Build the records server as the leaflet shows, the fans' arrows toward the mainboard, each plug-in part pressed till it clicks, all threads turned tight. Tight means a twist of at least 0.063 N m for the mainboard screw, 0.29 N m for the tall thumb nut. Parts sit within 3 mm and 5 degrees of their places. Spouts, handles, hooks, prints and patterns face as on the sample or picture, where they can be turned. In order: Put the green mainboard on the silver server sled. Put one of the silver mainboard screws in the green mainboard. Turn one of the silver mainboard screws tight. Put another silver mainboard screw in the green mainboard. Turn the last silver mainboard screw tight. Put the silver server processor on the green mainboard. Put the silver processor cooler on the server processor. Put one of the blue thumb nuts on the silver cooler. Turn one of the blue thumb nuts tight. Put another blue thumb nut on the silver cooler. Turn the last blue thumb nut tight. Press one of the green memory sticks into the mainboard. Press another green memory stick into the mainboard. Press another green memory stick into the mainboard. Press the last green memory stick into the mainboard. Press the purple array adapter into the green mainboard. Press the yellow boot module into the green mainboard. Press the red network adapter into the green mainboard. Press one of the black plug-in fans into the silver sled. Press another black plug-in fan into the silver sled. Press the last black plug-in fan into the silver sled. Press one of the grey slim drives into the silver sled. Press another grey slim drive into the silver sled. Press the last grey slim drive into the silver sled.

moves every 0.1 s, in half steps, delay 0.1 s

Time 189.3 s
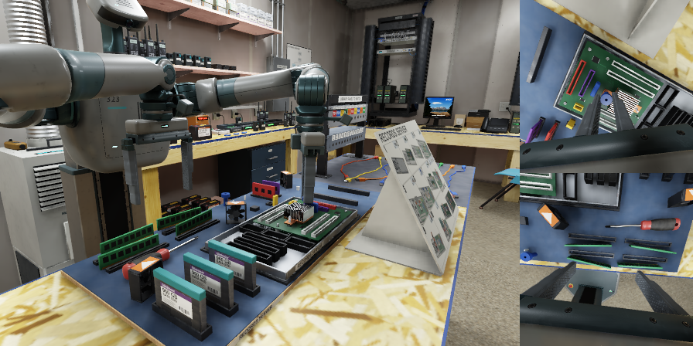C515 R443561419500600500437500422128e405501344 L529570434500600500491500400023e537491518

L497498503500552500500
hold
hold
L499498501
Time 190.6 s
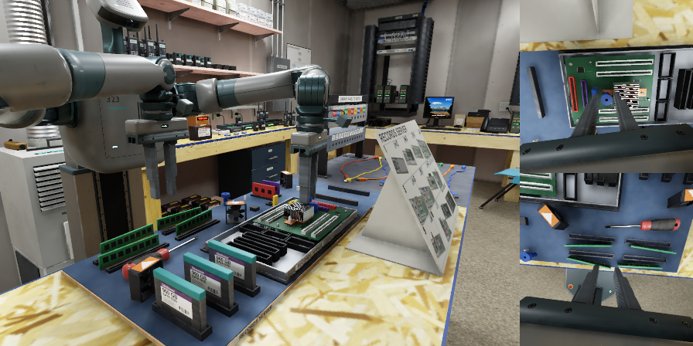C515 R442561418500600500437500422032e405500344 L529570434500600500451500413032e537492519

hold
L497496500
L499488501
L499472501
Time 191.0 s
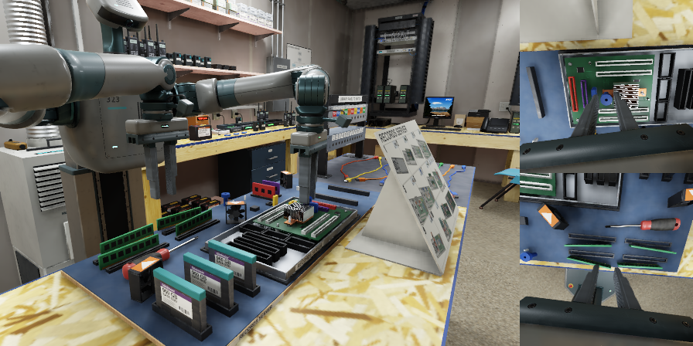C515 R443561418500600500437500422032e405501344 L529569434500600500451500413032e537492518

R503500506 L497458523
R511500517 L494450559
R529500538500498500500 L492456600e503478595
R553502566499496499500 L489472631e502488624
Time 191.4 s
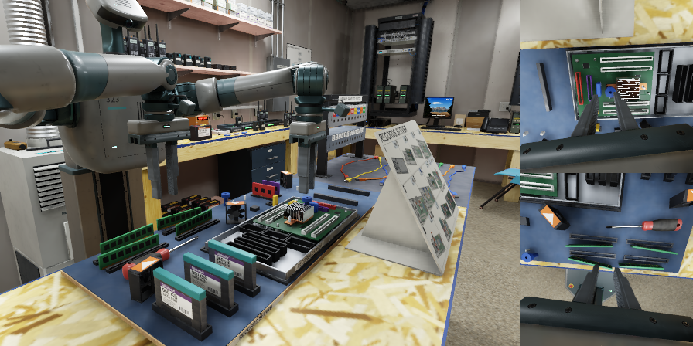C515 R444562420500600500437500422032e406501344 L528563439500600500451500413032e537490522

R573504588 L489486648e497500640
R585506601500496500500 L489494654e490510647
R591506607501496499500 L489496654e482514647
R589506608501496499500 L487496653
